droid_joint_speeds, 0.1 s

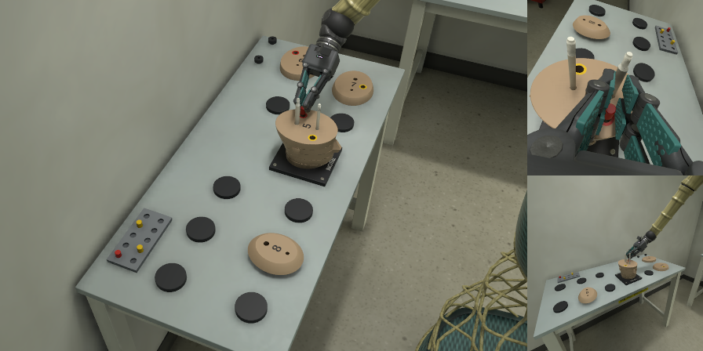R joints 138 25 2 106 53 -51 42, 743 -191 972, 14 84 -53, 99 -16 0, 12. Torso joints 599. Base. Camera 482 945 1932, 21 -65 -73, -95 -31 0

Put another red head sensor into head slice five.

[-0.04, 0.01, 0.02, 0.00, 0.01, 0.03, -0.03, 1.00, 0.000, 0.000, 0.000, 0.00]
